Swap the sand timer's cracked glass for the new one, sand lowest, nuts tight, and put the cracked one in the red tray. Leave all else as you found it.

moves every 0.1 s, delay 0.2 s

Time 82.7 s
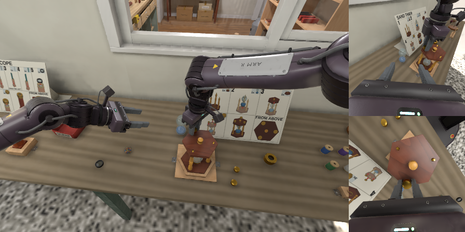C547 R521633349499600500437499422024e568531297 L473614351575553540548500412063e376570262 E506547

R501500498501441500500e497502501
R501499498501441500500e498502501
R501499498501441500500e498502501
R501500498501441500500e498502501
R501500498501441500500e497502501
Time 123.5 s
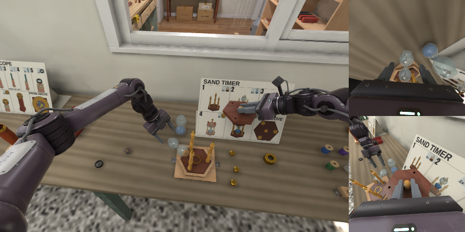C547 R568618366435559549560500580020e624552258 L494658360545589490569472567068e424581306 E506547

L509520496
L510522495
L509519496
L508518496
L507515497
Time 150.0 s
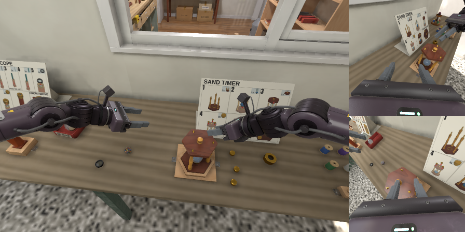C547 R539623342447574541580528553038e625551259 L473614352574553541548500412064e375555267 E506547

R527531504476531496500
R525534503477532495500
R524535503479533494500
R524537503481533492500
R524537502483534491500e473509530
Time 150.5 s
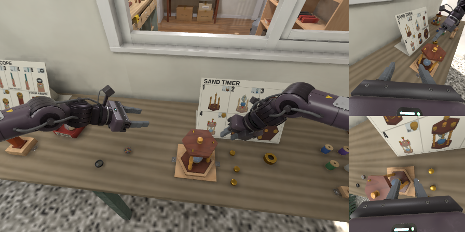C547 R555638345469592524593535485038e618551270 L473614352574553541548500412064e375555266 E506547

R523537502485535490500
R522535502487533489500
R515531500491523491500
R508522500496512495500
R505513499499505497500
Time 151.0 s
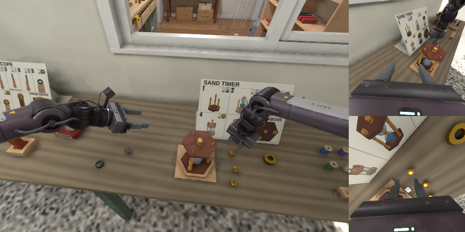C547 R568661346495600504565506424038e604560284 L473616352574553541548500412064e375555266 E506547

R503505498500502499500
hold
hold
hold
R501509499
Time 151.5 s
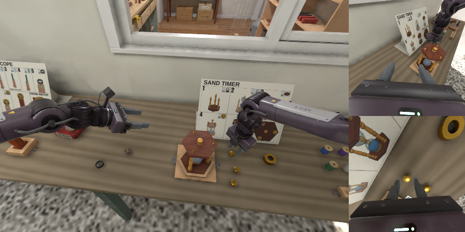C547 R570667347500600500556500417038e600564287 L473616351574553541548500412064e375555266 E506547

R501518499
R501520498
R501517498
R501511498
hold
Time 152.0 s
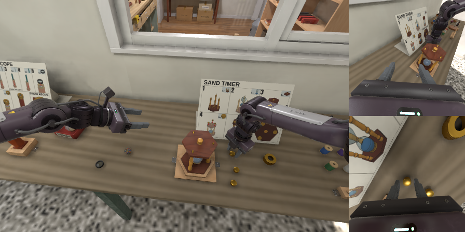C547 R571673347500600500556500417038e598567288 L473616352574553541548500412064e375555266 E506547

hold
R500499499500500500477
R500499499
hold
hold
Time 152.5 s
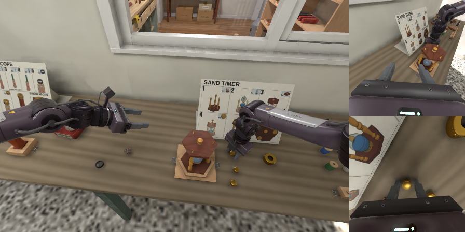C547 R571676347500600500556500417038e597569288 L473616352574553541548500412064e375555266 E506547

hold
hold
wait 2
R501486499
R500471499500498500500
R496459499500488500500
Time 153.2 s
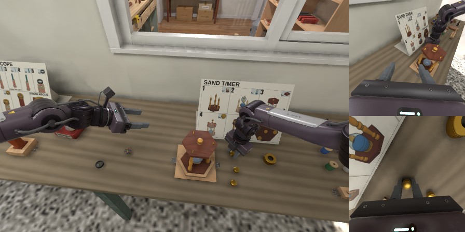C547 R571676346500600500556500417024e597569288 L473616352574553541548500412064e375555266 E506547

R490455498500475500500
R485459499500462500500
R481466499500453500500e492473507
R480470500500450500500
R480470500500449500500
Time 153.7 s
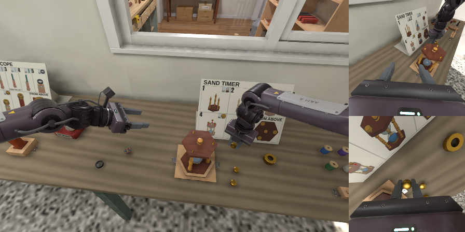C547 R567657347500600500581500442024e600557287 L473616352574553541548500412064e375555266 E506547

R481470499500449500500
R481470499500449500500
R480471499500449500500
R478473499500449500500e480474505
R477475500500448500500e477474505
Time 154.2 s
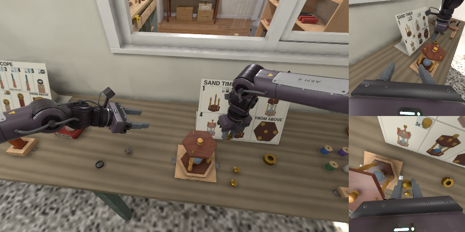C547 R556640347500600500594500535024e595543290 L473616351574553541548500412064e375555266 E506547

R476476500500449500500e477479505
R475479500500449500500
R473483500500449500500
R470486500500449500500
R468489500500449500500
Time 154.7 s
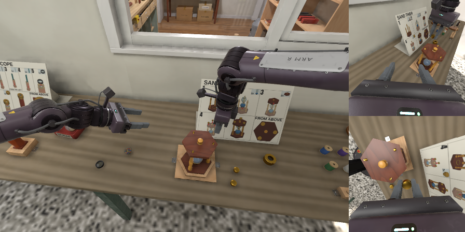C547 R543627348500600500523500597024e585530291 L473616352574553541548500412064e376555266 E506547

R467493500500449500500
R468495500500452500500
R478501500500466500500
R488508499500480500500
R496508499501491501500
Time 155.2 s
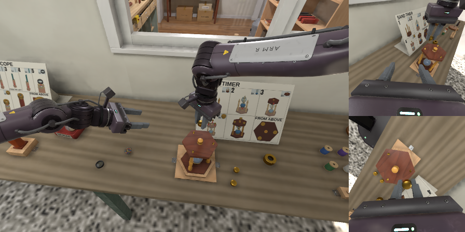C547 R525622349500600500434500575024e569523293 L473616352574553541548500412064e376555266 E506547

R500503499501497501500
R501500498
hold
hold
hold
